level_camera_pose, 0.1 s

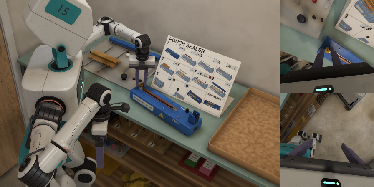R -105 984 881, 0 100 0, 0 0 -100, 128. L 43 1158 1497, 0 100 0, 100 0 -3, 29. Base. Camera 1250, 2 63 77, 100 -3 0
R474746470500600500500500400128 L511789624500600500600500497029 B500500500

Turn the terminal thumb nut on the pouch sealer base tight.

L511790624500600500591500542029
